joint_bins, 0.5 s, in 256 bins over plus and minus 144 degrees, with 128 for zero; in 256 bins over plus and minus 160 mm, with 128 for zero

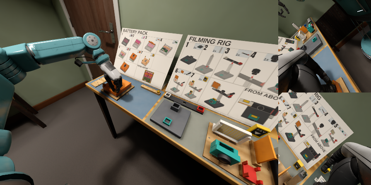R joints 135 75 -68 121 92 -100 46, 478 -332 217, 0 0 -100, 100 0 0, 16, tips 15 25 125, 15 69 126, 6 43 74. L joints 129 63 -105 92 134 -79 -73, 532 290 52, 0 -1 -100, 13 99 -1, 2, tips 19 -34 124, 16 -58 126, 7 -45 63. Torso joints 97. Base. Head 24 41. Camera 249 35 352, 69 31 -66, 41 -91 0

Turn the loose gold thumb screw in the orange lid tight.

128 128 128 128 128 128 128 44 128 128 128 128 128 128 128 128 128 128 128 128 128 128 128 128 17 132 153 138 123 102 140 128 128 128 128 128 128 128 128 128
